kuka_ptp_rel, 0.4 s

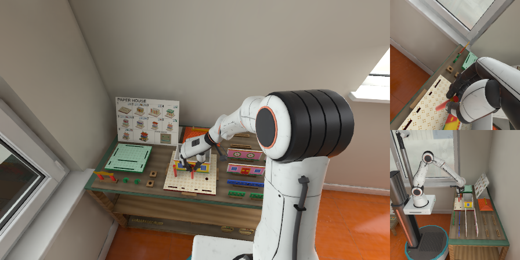R joints -12 21 118 37 59 -138, 480 230 908, 0 2 -100, -9 100 2, 4, tips 22 50 176, 34 75 177, 9 76 178, -14 61 79, -31 60 72. Torso joints 545. Base. Camera 23 166 1615, 71 8 -70, 11 -99 0

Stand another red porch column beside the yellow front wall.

PTP_REL {A1 8.91, A2 1.32, A3 0.92, A4 -0.76, A5 1.01, A6 -5.07}
GRIP(0.0)
